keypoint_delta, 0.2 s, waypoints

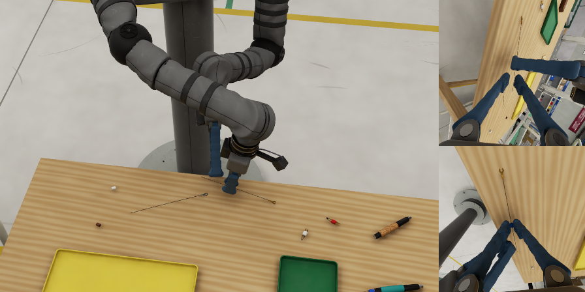R 24 1214 896, -17 98 4, -24 0 -97, 7. L -12 1201 928, 3 60 -80, 5 -80 -60, 12. Camera 1253, 0 77 64, 100 0 0

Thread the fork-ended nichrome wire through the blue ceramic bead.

R500500500502500504500500495 L499499494500496497499504502
